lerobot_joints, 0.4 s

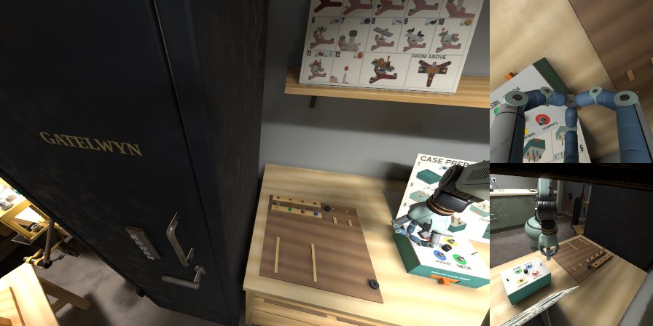R joints 28 32 94 3 50 -55, 467 -248 982, 0 0 -100, 90 43 0, 15, tips 0 -16 133, 14 8 133, -13 8 133. Torso joints 305. Base. Camera 53 226 1567, 74 15 -65, 20 -98 0
{"j1.pos": 27.8, "j2.pos": 32.0, "j3.pos": 93.7, "j4.pos": 3.4, "j5.pos": 49.6, "j6.pos": -55.3, "grip.pos": 11, "thumb_x.pos": 0.0, "thumb_y.pos": -16.2, "thumb_z.pos": 132.5, "index_x.pos": 13.7, "index_y.pos": 7.8, "index_z.pos": 132.6, "middle_x.pos": -13.2, "middle_y.pos": 7.5, "middle_z.pos": 132.6, "t1.pos": 305.2, "forward.pos": 0.0, "left.pos": 0.0, "turn_left.pos": 0.0}

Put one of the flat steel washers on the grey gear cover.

{"j1.pos": 32.1, "j2.pos": 36.0, "j3.pos": 88.4, "j4.pos": 3.4, "j5.pos": 51.1, "j6.pos": -60.3, "grip.pos": 0, "thumb_x.pos": 0.0, "thumb_y.pos": -12.4, "thumb_z.pos": 130.4, "index_x.pos": 8.8, "index_y.pos": 4.8, "index_z.pos": 129.6, "middle_x.pos": -8.3, "middle_y.pos": 4.6, "middle_z.pos": 129.6, "t1.pos": 305.2, "forward.pos": 0.0, "left.pos": 0.0, "turn_left.pos": 0.0}
